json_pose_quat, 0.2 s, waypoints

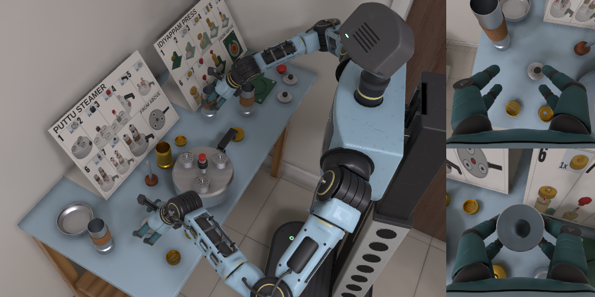R 532 -265 855, 60 1 -80, 2 -100 0, 40, tips 19 -28 130, 19 28 131, -19 28 131, -19 -27 131. L 555 279 880, 57 -7 -82, -12 -99 0, 65, tips 19 41 131, 19 -41 131, -19 -41 131, -19 41 131. Base. Camera 187 820 2022, 16 -59 -79, -96 -26 0
{"right": {"position": [0.532, -0.265, 0.855], "rotation": [0.002, -0.949, -0.008, -0.314], "gripper": 0.040, "thumb": [0.019, -0.028, 0.130], "index": [0.019, 0.028, 0.131], "middle": [-0.019, 0.028, 0.131], "ring": [-0.019, -0.027, 0.131]}, "left": {"position": [0.555, 0.279, 0.880], "rotation": [0.017, 0.951, -0.057, 0.302], "gripper": 0.065, "thumb": [0.019, 0.041, 0.131], "index": [0.019, -0.041, 0.131], "middle": [-0.019, -0.041, 0.131], "ring": [-0.019, 0.041, 0.131]}, "base": [0.000, 0.000, 0.000]}

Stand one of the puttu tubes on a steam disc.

{"right": {"position": [0.530, -0.226, 0.893], "rotation": [0.003, -0.950, -0.012, -0.312], "gripper": 0.025, "thumb": [0.019, -0.014, 0.127], "index": [0.019, 0.005, 0.123], "middle": [-0.019, 0.005, 0.123], "ring": [-0.019, -0.006, 0.124]}, "left": {"position": [0.555, 0.280, 0.880]}}
